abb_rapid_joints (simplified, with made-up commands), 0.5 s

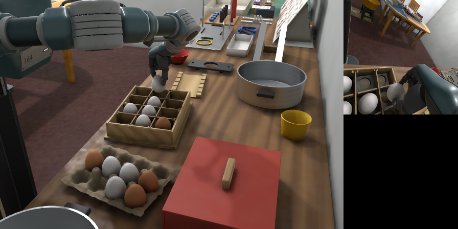R joints 100 -1 -106 78 -38 64 101, 395 215 106, -2 1 -100, -79 61 2, 20, tips 15 23 124, 15 72 125, 6 45 63, -10 43 56, -22 42 51. Torso joints 661. Base. Camera 751 -740 566, -27 82 -50, 95 31 0
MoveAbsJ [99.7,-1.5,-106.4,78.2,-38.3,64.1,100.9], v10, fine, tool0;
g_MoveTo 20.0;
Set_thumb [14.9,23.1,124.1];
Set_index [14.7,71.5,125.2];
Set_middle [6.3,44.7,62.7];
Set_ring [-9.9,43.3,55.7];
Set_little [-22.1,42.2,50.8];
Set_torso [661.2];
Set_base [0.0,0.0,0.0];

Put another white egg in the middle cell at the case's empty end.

MoveAbsJ [95.3,-2.3,-105.8,76.1,-42.5,65.3,102.4], v60, fine, tool0;
g_MoveTo 4.8;
Set_thumb [16.9,45.4,117.9];
Set_index [17.6,50.5,119.0];
Set_middle [6.3,44.7,62.6];
Set_ring [-10.0,43.5,55.6];
Set_little [-21.7,42.2,50.7];
Set_base [0.0,0.1,0.0];
